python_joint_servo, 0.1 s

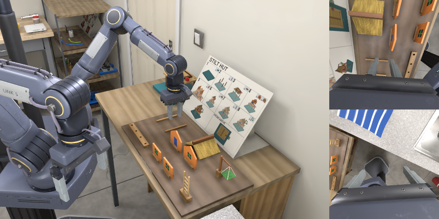R joints 23 -12 2 96 -18 88 9, 290 -403 303, 0 0 -100, -50 -87 0, 110. L joints 5 35 26 92 -37 68 -24, 490 146 128, 0 0 -100, -86 -50 0, 32. Torso joints 573. Base. Camera 511 -907 827, -5 84 -54, 100 6 0
right.servo_j([0.398, -0.205, 0.043, 1.674, -0.320, 1.543, 0.156])
right.gripper.move(0.110)
left.servo_j([0.091, 0.606, 0.458, 1.603, -0.647, 1.182, -0.423])
left.gripper.move(0.032)
torso.move(0.573)
base.move(0.000, 0.000, 0.000)

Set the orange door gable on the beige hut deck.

left.servo_j([-0.007, 0.677, 0.452, 1.556, -0.656, 1.190, -0.335])
base.move(0.000, 0.000, -0.001)
